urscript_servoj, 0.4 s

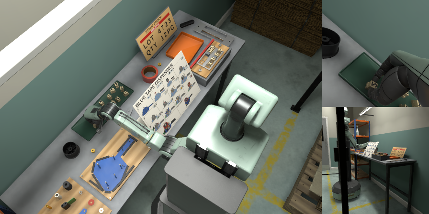R joints -94 27 84 1 -71 0, 7 683 883, -1 5 -100, -8 100 5, 9, tips 19 36 148, 21 74 150, 8 54 76, -13 51 67. Torso joints 651. Base. Camera -364 -37 2296, 40 29 -87, 55 -83 -2
servoj([-1.6463, 0.4740, 1.4594, 0.0089, -1.2377, 0.0010])
rq_move(236)
set_thumb([0.019, 0.036, 0.148])
set_index([0.021, 0.074, 0.150])
set_middle([0.008, 0.054, 0.076])
set_ring([-0.013, 0.051, 0.067])
set_torso([0.651])
set_base([0.000, 0.000, 0.0000])

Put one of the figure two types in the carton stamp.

servoj([-1.6462, 0.4827, 1.4916, 0.0059, -1.2782, 0.0055])
rq_move(232)
set_thumb([0.020, 0.035, 0.149])
set_index([0.020, 0.077, 0.150])
set_middle([0.008, 0.053, 0.085])
set_ring([-0.013, 0.049, 0.078])
set_base([0.000, 0.000, -0.0001])
